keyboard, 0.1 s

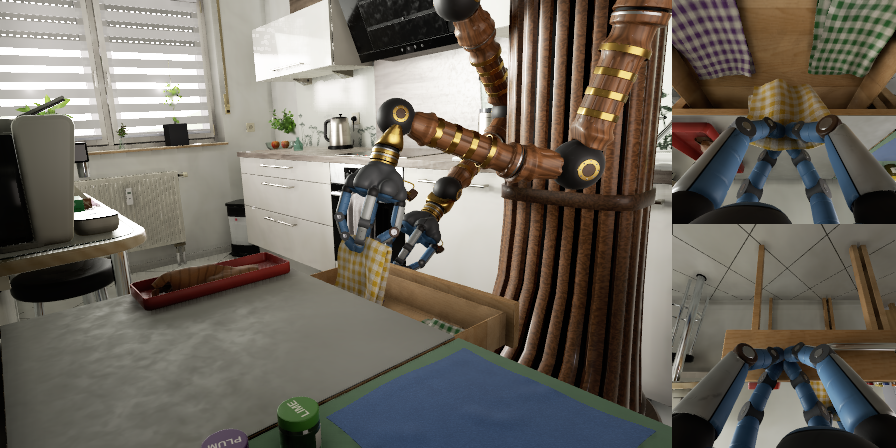R 141 394 1195, -61 64 -46, 6 -54 -84, 4, tips 0 -12 178, 13 0 178, 0 11 178, -13 0 178. L 35 257 923, -32 91 -24, 94 29 -18, 8, tips 0 15 175, 12 2 174, -2 -12 174, -12 0 174. Base. Camera 1100, -1 22 98, 100 5 0

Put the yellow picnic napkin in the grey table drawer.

R> x4 L> a2 f5 x8
